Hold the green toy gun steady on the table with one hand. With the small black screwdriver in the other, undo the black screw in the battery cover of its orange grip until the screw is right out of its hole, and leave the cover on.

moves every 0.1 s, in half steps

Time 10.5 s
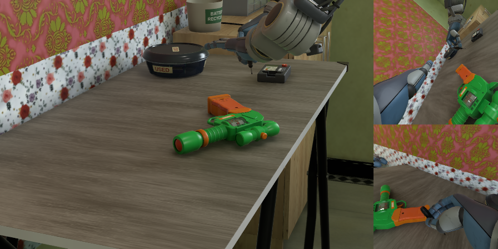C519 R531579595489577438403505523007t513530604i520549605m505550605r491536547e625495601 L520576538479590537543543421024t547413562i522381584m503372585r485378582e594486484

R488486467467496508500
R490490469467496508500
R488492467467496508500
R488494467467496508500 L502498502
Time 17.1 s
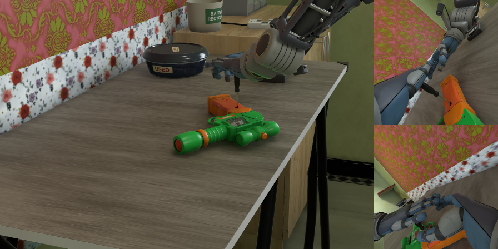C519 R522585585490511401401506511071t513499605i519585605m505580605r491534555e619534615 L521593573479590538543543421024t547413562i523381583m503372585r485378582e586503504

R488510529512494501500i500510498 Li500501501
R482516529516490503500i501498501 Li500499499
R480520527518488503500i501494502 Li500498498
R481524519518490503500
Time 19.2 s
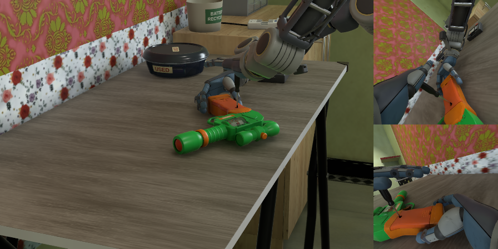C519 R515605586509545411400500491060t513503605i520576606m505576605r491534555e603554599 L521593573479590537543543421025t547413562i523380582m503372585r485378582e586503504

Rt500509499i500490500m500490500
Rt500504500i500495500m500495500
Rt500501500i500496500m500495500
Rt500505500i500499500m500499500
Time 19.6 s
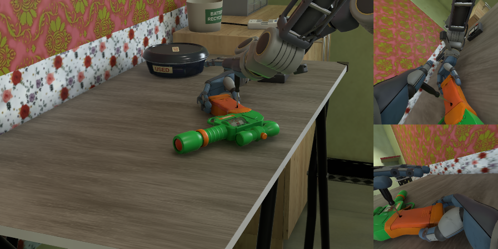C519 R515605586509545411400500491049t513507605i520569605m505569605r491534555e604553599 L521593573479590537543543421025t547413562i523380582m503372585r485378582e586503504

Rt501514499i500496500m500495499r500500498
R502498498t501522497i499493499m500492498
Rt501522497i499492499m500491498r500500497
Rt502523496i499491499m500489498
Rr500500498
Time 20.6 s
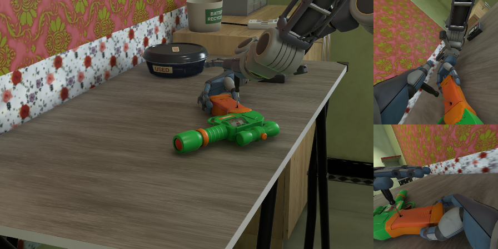C519 R515605586509545411401500490045t512510604i520567605m505568605r491534550e604553599 L521593573479590537543543421025t547413562i523380582m503372585r485378582e586503504

hold
Rt503522496r500501498
hold
hold
Lt503501501i500501501
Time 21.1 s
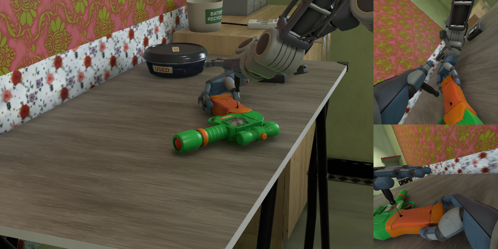C519 R515605586509545411400500490045t512510604i520567605m505568605r491536547e604553600 L521593573479590537543543421025t547413562i523380582m503372585r485378582e586503504

Lt516516510i499508509m501505506r500507507
Lt518540526i498517516m501517514r502537519
Lt501564538i498525519m502528517r505575506
Lt465578535i498524515m501532514r506579470
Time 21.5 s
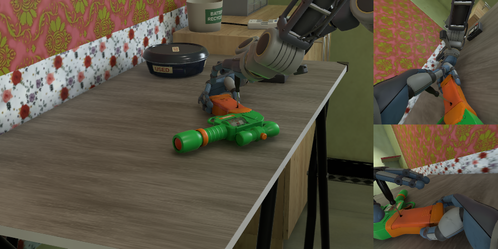C519 R515605586509545411400500490045t512510604i520567605m505568605r491536547e604553600 L521593573479590537543543421042t564445584i521394596m504386598r487414600e586503504

Lt454564520r504553459
Lt461537507i499508504m500513503
Lt481520498
Lt492509498r500501495
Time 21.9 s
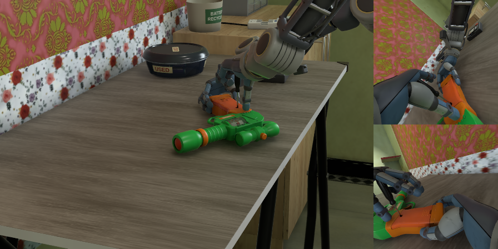C519 R515605586509545411400500490045t512510604i520567605m505568605r491536547e604553600 L521593573479590537543543421081t518507605i520411604m505410605r491467560e586503504

L504506496494500496500t494498500i500502501m500502500r500499495
L508508493483500491500t495487503i500505502m500507501r500499496
Rt504521497r500501499 L509510491477500488500t497475503i500510503m500512501r500500497
L509508489473500486500t500463500i499517503m500518500r500500497
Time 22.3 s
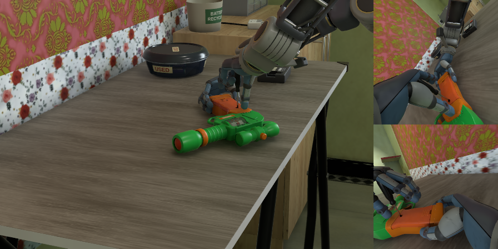C519 R515605586509545411400500490045t513510605i520567605m505568605r491536547e604553600 L522594571486596526546529416061t513492607i520418607m505419606r491466555e588501505

L509508487473500486500
L507508487473500486500t502473494i499513501m500512499r500500497
L505508490477498490500t500493498i500503500m500502500
L504508494488498495500t501492498i500505500m500504500r500500498
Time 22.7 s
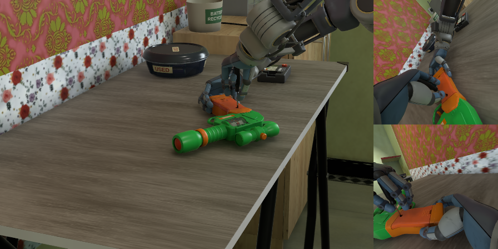C519 R515605586509545411400500490045t513510605i520567605m505567605r491537546e604553600 L523593569494599509548511413021t514465604i519432608m505431606r491466552e592499511

Lt500496499i500504500r500500498
L504510496t503479486i499523494m500525492r500500498
Lt503478483i499525491m500525492r500499498
Lt503477484i499526490m499526491r500499498
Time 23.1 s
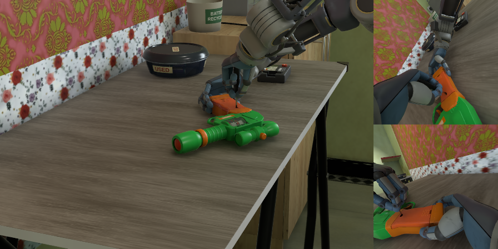C519 R515605586509545411400500490045t513510605i520567605m505567605r491537546e604553600 L523594569494599509548511413000t516456598i518451603m505452600r491466549e592499512

Lt500489494i500508497m500509499r500499498
Lt499497499i500501501m501500503r500499498
Lt498503501i500497501m501494504r500499498
Lt498505502i500497501m501494503
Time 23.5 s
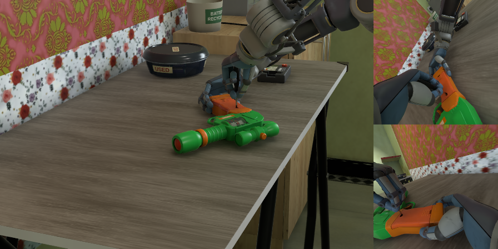C519 R515605586509545411400500490045t513510605i520567605m505567605r491537546e604553600 L523593569494599509548511413000t515459600i519451604m505454602r491465547e592498512

Lt498504503i500499501m500497502r500499499
Lt499497500m500502500r500500501
Lt501490496i499508497m500505498
Lt501489495i499508497m500505498r500500501
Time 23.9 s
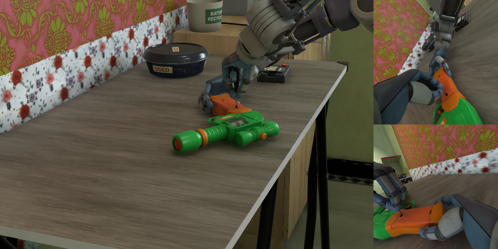C519 R515605586509545411400500490045t513510605i520567605m505567605r491537546e604553600 L523593569494599509548511413000t514459601i519452604m505453603r491464548e592498512

Lt501489495i499508497m500505498
Lr500499499
Li499505499
L502508496
Lt501490495
L502506498i499506498m500504498
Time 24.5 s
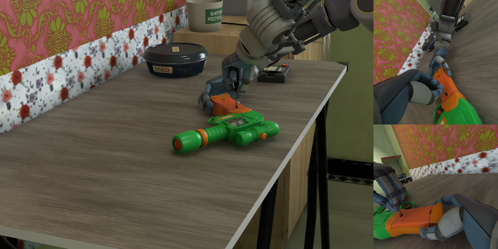C519 R515605586509545411400500490045t513510605i520567605m505567605r491537546e604553600 L523593569494599509548511413000t513458601i520453604m505455603r491463547e592498512

hold
hold
Lt502489495
Lm499505498
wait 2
L502502496498500498500
L502498494498500496500
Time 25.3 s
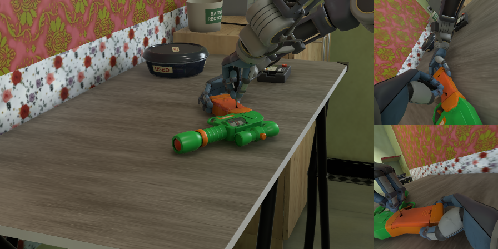C519 R515605586509545411400500490045t513510605i520567605m505567605r491537546e604553600 L523593568495600508548509413000t513458601i520453604m504455603r491463547e593498513

L502492494i498507498
L502486498500504498500i498507497
L500486500500530500500t501495498i499504499m501503499
Rt502521497i500493500m499491498 L498492498500556500500i499504498
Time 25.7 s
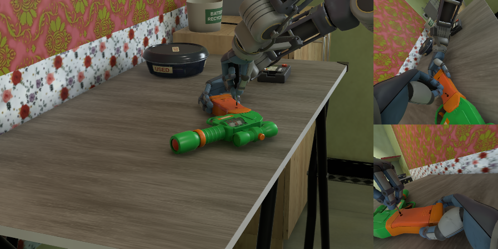C519 R515605586509545411400500490045t514510605i520567605m505567605r491537546e604552600 L523591568497600508534509406000t513459602i520453605m505455603r491463547e592499513

L496498496500566500500
L498498496500562500500t501493497
L500498498500540500500
R502496500 L502498498
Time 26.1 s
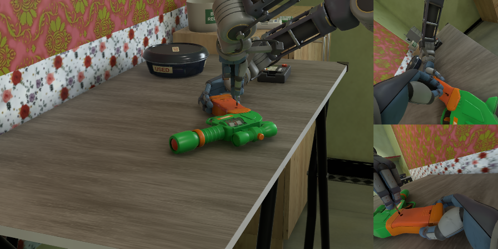C519 R515605586509545411400500490045t514510605i520567605m505567605r491537546e604552600 L522591568501600508498508400000t513459602i520454604m505455604r491463547e586509511

hold
hold
hold
Rt501521496 L500502500502500500500
L498506498i499503499m499504497
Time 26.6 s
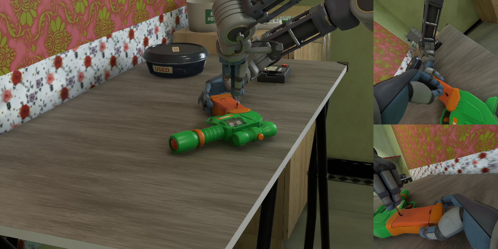C519 R515605586509545411400500491045t513510605i520567605m505567605r491537546e604552600 L522592568501600509498509400000t513459602i520454604m505455604r491463547e585510511

L500506498502500500500
L502504498
Rt501520497 L502508498
Rt501519497i500494500 L502508498
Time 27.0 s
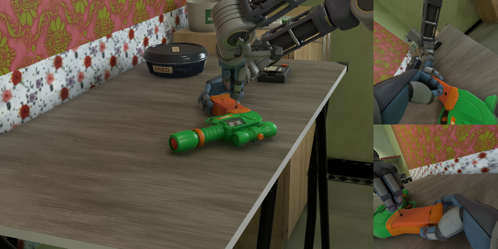C519 R515605586508545411400500491045t513510605i520567605m504567605r491537546e604552600 L522593568501599510497510401000t513458602i519453605m504455603r491463547e585511511

L502506498t501492497i499504499
Rt501518497 Lt502491496i499505499m500505498
Lt502489495i499506498m500506498
Li499507497m500506497
Lt501488494
Lm500506496
Lm500506497
L502506498
L500508498
L502518498
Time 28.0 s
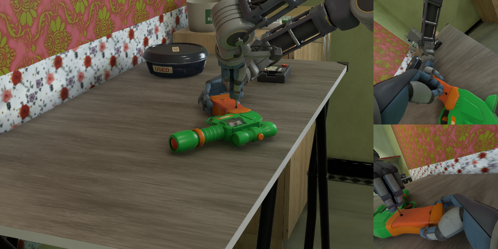C519 R515605586508545411400500491045t513510605i520567605m504567605r491537546e604552600 L522593568501599510497510401000t514458602i520454604m505456603r491463547e585511511

L506530496498494500500m500505498
L508534495498470500500t501488494i498508497
L508536497498446498500
L510536497498434498500e523466510
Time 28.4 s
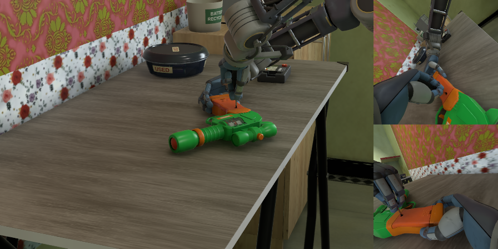C519 R515605586508545411400500491045t512510605i520567605m504567605r491537546e604553600 L522594568498599511525512404000t514458602i520455604m505457603r491463547e587506510

L510536497496434498500
Rt502519497i499493499 L510536493496458498500
hold
hold
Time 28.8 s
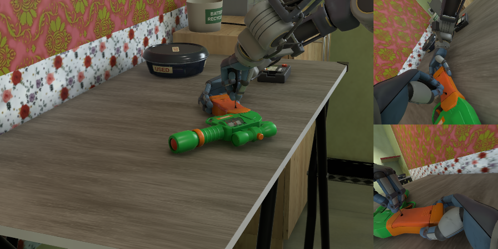C519 R515605586508545411400500491044t513510605i519567605m504567605r491537546e604553600 L523594568495599511547512413000t513458602i520455604m505456603r491463547e591499511

hold
Rt502521497 L508536493496476496500
L508536493496454496500
L510536493496456496500
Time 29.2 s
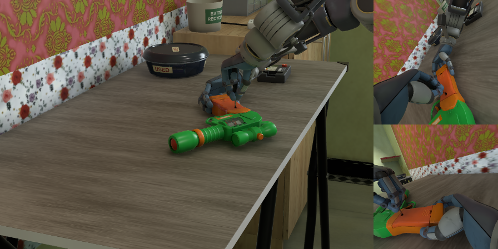C519 R515605586509545411400500491044t513510605i519567605m504567605r491537546e604553600 L523594568493599510564512424000t513458602i520455604m505456603r491463547e592497510

L510538493496464496500
L510540493494468496500
Rt502521496i500492499m501490497 L510540495494462494500
L508540495496452494500
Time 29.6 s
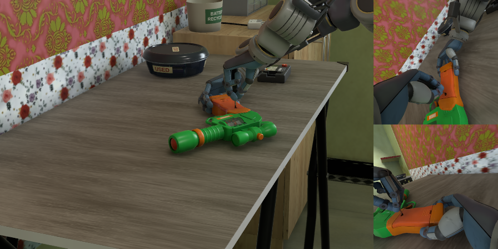C519 R515605586509545411400500490044t513510605i520567605m505567605r491537546e604553600 L523594569491599508582512444000t513457602i520455604m505456604r491463547e599495519

L508538493496458496500
hold
hold
hold
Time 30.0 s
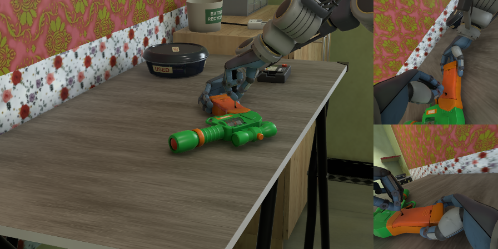C519 R515605586509545411400500490044t513510605i520567605m505568605r491537546e604553600 L523593569490599507588512455000t513457602i520455604m505456604r491463547e605496529

Rt501521496
hold
Le500524524
Le506528532
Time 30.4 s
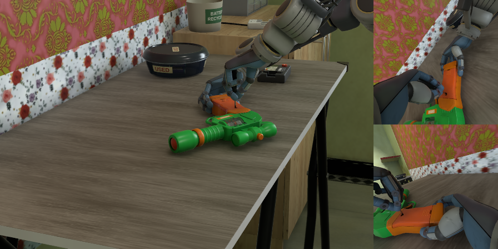C519 R515605586509545411400500491044t512510605i520567605m505568605r491537546e604553600 L523593569490599507589512455000t513457602i520455604m505456604r491463547e606496530

Le506530534
Le508530533
L506530494496498496500
Rt502520497i499493500m500490498 L502516496
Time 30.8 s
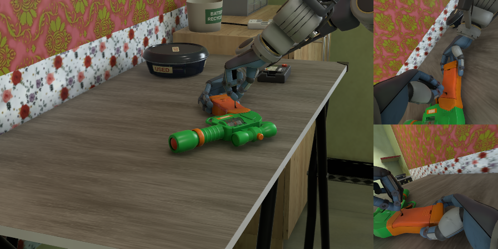C519 R515605586509545411400500491044t512510605i520567605m505568605r491537546e604553600 L523593569490599506589512456000t513457602i520455604m505456604r491463547e609497534

L502506496
L500498496
L500492498
L502482498500500498500t502489495i498507497
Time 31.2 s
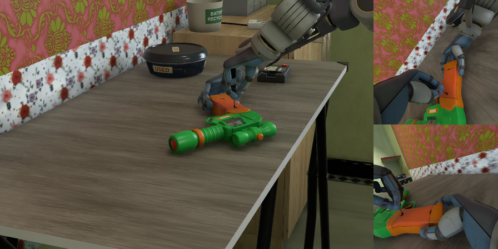C519 R515604586509545411400500490044t513510605i520567605m505567605r491537546e604552600 L523592569492600505589510456000t513457602i520454605m505455604r491463547e606495529

L502478498500518500500t501494497i499505498m500503498
L500486496500542500500
L500496496500556500500
L500500494500560500500i498505498
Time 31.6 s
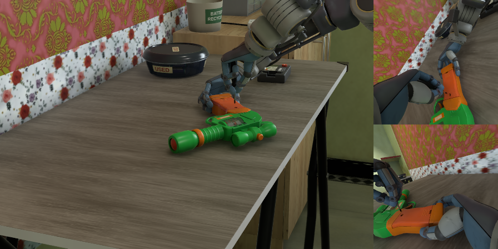C519 R515604586509545411400500490044t513510605i520567605m505567605r491537546e604552600 L523590568493600507571510430000t513458602i521454605m505455604r491463547e600494520

L500500496500560500500
L500500496500558498500
L500498496502558498500
L500498498502560500500
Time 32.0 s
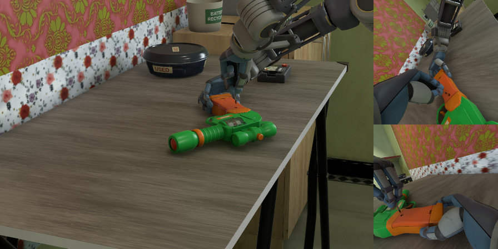C519 R515604586509545411400500490044t513510605i520567605m505567605r491537546e604552600 L522590568498600509533509406000t513458602i520454605m505455604r491463547e593499515

L498498498500560500500
L498498498500558500500
L500500498500540500500
hold
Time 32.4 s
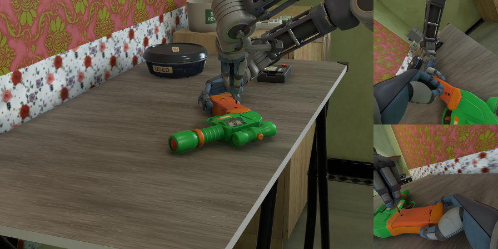C519 R515605586509545411400500490044t513510605i520567605m505567605r491537546e604552600 L522590567501600509499509400000t513458602i520454605m505455604r491463547e587509513

L502498500
L502498500502500500500
hold
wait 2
L502498498
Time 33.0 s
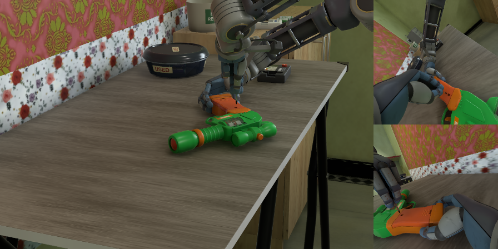C519 R515605586509545411400500490044t513510605i520567605m505567605r491537546e604552600 L522590568501600510498510401000t513458602i520454605m505455604r491463547e586510513

L502496500
Le505506508
Re500502500 L502496500e505510508
R502496500e500502502 Le504514502
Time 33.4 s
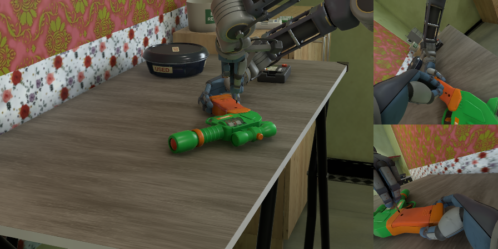C519 R515605586509545411400500490044t513510605i520567605m505567605r491537546e604552600 L522590568501600510498510401000t513458602i520454605m505455604r491463547e587511514

Re502502504 Le506516500
Re504504506 Le506520500
Re504506506 Le508522497
R502496498e504508504 Le508524497
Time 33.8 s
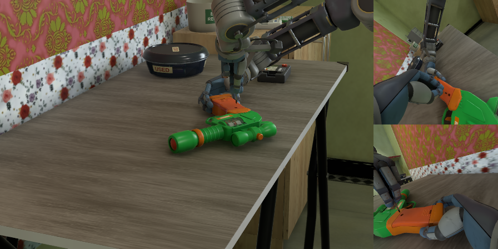C519 R515605586509545411400500490044t513510605i520567605m505567605r491537546e605553602 L522590568501600510498510401000t513458602i520454605m505455604r491463547e589514514

Re504508502 Le506524500
Re502508502 Lm500503499e506522500
R502498498e502510500 L502500498e504520500
Re500508502 Le502516498
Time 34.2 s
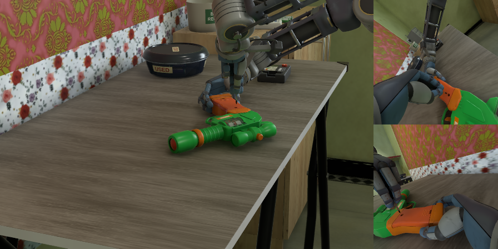C519 R515604586509545411400500490044t513510605i520567605m505567605r491537546e606554602 L522590567501600510498510401000t513458602i520454605m505455604r491463547e591519513

R502500500 L502498500m500504498
R502500500
hold
Rt500521496
hold
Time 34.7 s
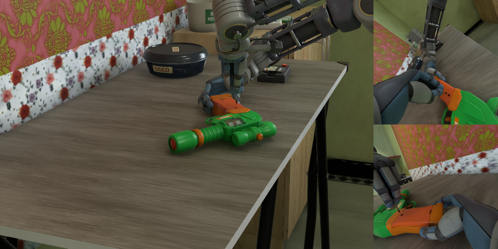C519 R515605586509545411400500491044t513510605i520567605m505567605r491537546e606554602 L522590568501600510498510401000t513458602i520454605m505455604r491463547e591519513

hold
L500506498498500502500
L500514498
L502514498500500502500
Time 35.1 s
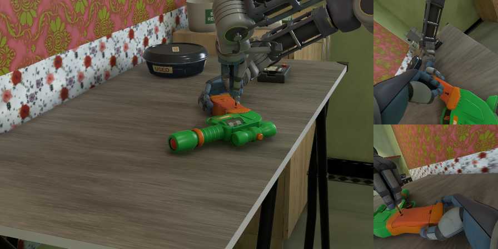C519 R515605586509545411400500491044t513510605i520567605m505567605r491537546e606554602 L522592567500600509498509400000t513458602i520454605m505455604r491463547e590520513

L502508498
L502506498
Rt500520497i500493500m500491499 L502508498
L504514498t501493497i498506498
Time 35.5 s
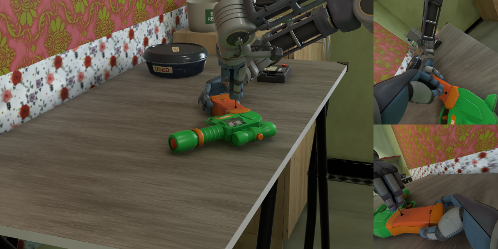C519 R515605586509545411400500491044t513510605i520567605m505567605r491537546e606554602 L522593567499600510498510400000t513458602i520454605m505455604r491463547e590520513

Rt500519497 L506522496t501491496i498507497m500505497
L506530494t501489495i498508497m500506497
Rt501518497i500494499m500492498 L506536494t502488494
L506536494
